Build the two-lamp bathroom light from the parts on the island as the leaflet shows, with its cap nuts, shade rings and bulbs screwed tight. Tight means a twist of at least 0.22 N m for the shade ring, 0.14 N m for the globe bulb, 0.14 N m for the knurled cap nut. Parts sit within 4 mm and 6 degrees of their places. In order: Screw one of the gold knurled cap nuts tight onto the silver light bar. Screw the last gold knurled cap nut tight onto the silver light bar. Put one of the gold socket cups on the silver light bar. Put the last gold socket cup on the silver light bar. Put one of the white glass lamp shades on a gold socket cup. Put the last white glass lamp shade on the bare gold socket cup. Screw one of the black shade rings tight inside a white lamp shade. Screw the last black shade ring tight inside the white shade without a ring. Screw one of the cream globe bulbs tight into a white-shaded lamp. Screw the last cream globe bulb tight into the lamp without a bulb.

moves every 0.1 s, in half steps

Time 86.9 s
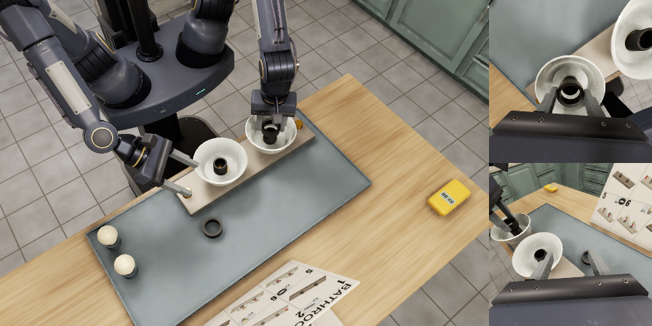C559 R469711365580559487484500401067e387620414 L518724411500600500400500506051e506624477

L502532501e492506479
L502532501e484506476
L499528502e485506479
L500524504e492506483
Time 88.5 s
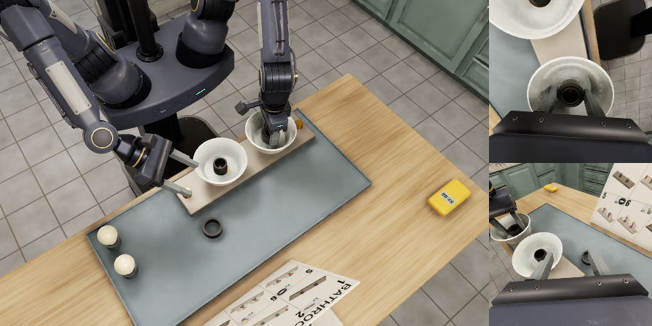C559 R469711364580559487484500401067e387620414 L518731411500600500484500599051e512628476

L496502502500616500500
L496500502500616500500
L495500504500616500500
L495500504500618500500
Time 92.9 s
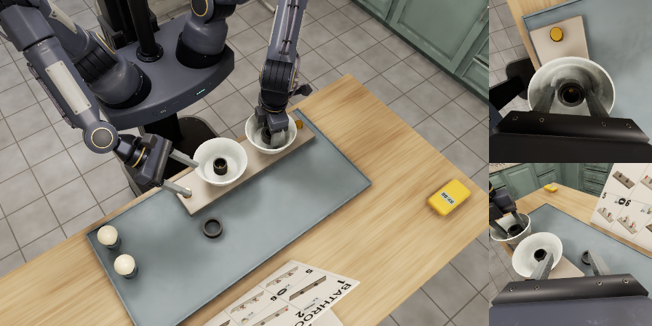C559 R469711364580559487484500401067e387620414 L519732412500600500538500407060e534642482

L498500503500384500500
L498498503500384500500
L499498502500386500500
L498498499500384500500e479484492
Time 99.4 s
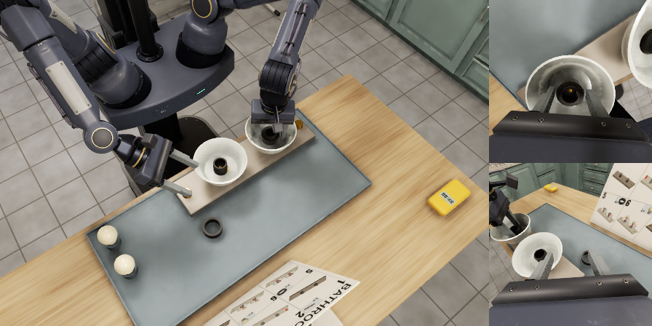C559 R469711364580559487484500401067e387620414 L518732411500600500400500493061e544654483

L499498502500390500500e485478498
L499498502500384500500
L499498502500382500500
L499498502500384500500
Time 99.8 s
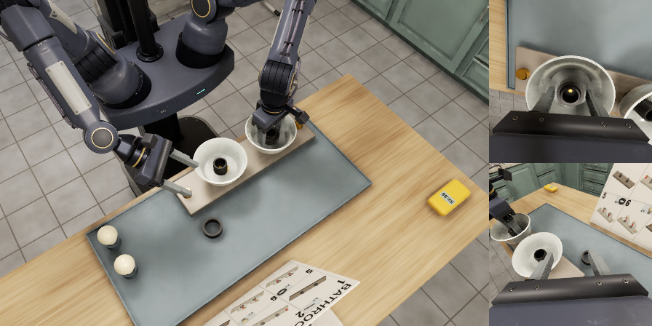C559 R469711364580559487484500401067e387620414 L518732411500600500437500422061e540649482

L501498503500386500500e482478496
L501498503500384500500
L499500502500384500500
L497498501500384500500
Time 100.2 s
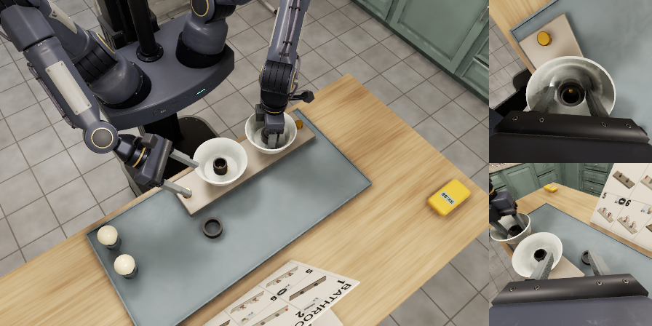C559 R469711364580559487484500401067e387620414 L518732411500600500516500401061e536643482

L499498502500386500500e480480495
L501498503500386500500
L501500503500386500500
L499498502500386500500
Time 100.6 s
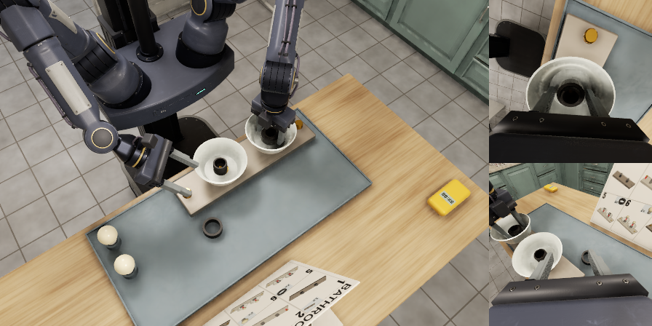C559 R469711364580559487484500401067e387620414 L518732411500600500578500437061e531639481

L499498502500384500500
L499498502500384500500e478486494
L499500502500384500500
L499498502500384500500
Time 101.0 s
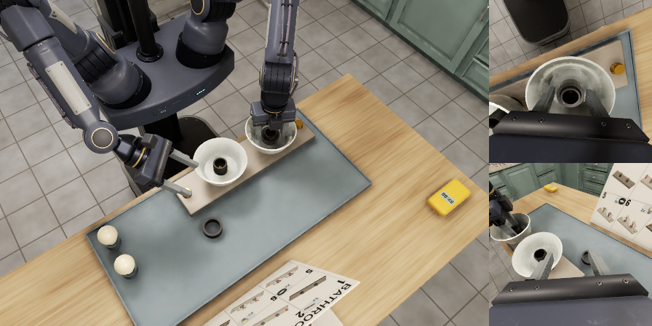C559 R469711364580559487484500401067e387620414 L518732411500600500599500516061e526635479

L499496502500386500500
L499498502500384500500
L499500502500388500500
L499500502500384500500
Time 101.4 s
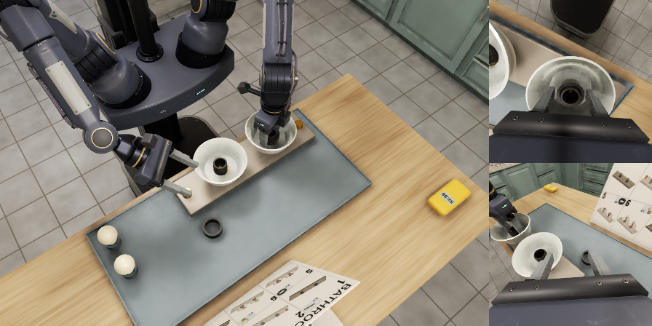C559 R469711364580559487484500401067e387620414 L518732411500600500546500589061e519631477

L499498502500384500500e478488494
L499498502500386500500
L501498503500386500500
L499498502498386499500
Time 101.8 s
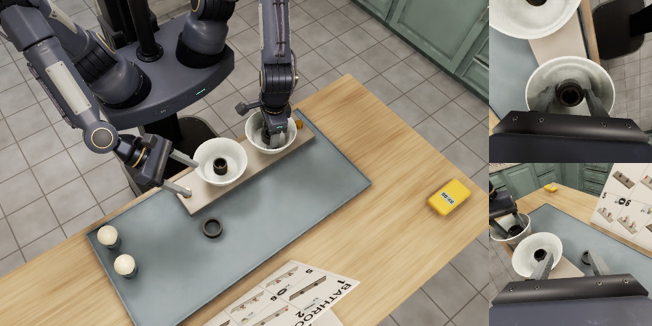C559 R469711364580559487484500401067e387620414 L518732411500600500465500594061e514629476

L499498502498384499500
L499500502500386500500
L501500503500386500500
L501498503500384500500
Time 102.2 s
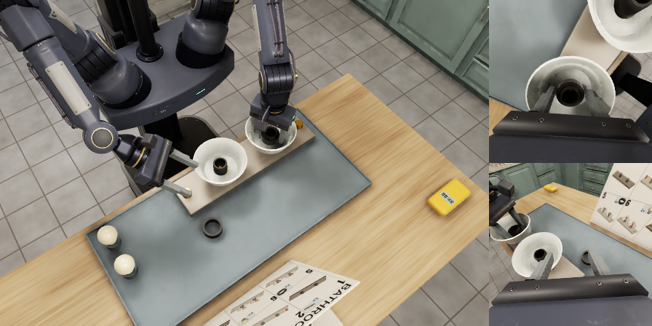C559 R469711364580559487484500401067e387620414 L518732411500600500407500537061e507626473

L498498503500386500500e455492482
L499500502500392500500e438492474
L499500502498432499500
hold
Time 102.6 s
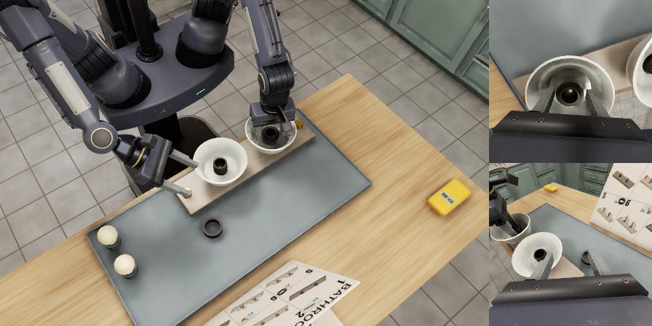C559 R469711364580559487484500401067e387620414 L518732411500600500403500477061e497625469

L501498503500496500500
L501498503500500500485
hold
hold
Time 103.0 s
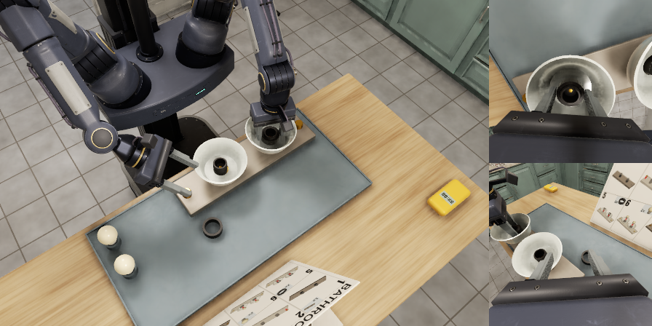C559 R469711364580559487484500401067e387620414 L518732411500600500403500476051e496625469

hold
hold
hold
L499498502500500500493
L499498502500500500504
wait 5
R507506492483486513500 L499500502500544500500e496502495
R515514483466468526500 L499500502500588500500
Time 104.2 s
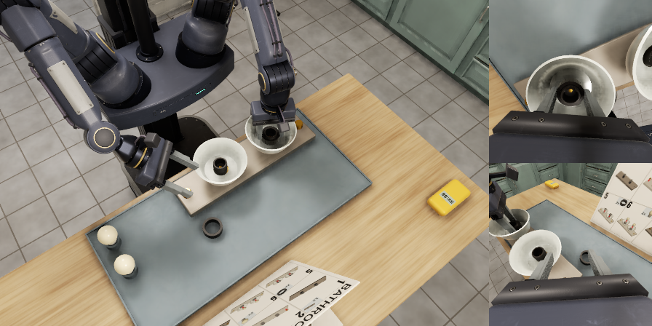C559 R470712363577563488491491401067e388620413 L518732411500600500400500497051e496625469

R521520477450450535500 L499500502500612500500
R519522476445440541500 L499500502500614500500
R517524475442432545500e565506493 L499500502500616500500
R516524477447428545500e572508493 L497500501500616500500
